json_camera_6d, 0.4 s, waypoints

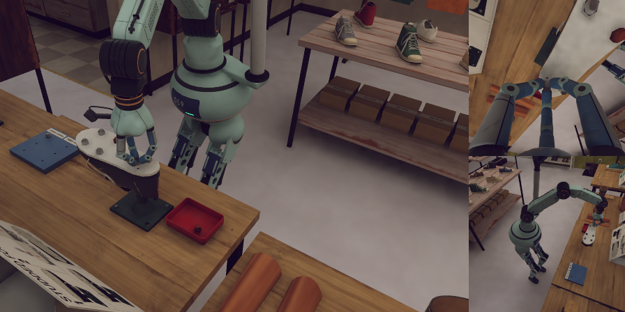R -234 5 898, -6 79 62, 49 -51 70, 10, tips 0 -13 146, 12 7 146, -10 6 146. Base. Camera 1561, 6 -79 -61
{"arm": {"position": [-0.234, 0.005, 0.898], "rotation": [-0.867, -0.345, 0.359, 0.495, -0.514, 0.701], "gripper": 0.010, "thumb": [0.000, -0.013, 0.146], "index": [0.012, 0.007, 0.146], "middle": [-0.010, 0.006, 0.146]}, "base": [0.000, 0.000, 0.000]}

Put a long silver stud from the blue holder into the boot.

{"arm": {"position": [-0.234, 0.013, 0.905], "rotation": [-0.867, -0.345, 0.359, 0.495, -0.513, 0.701], "gripper": 0.000, "thumb": [0.000, -0.006, 0.143], "index": [0.003, 0.000, 0.141], "middle": [-0.001, 0.000, 0.141]}, "base": [0.000, 0.000, 0.000]}
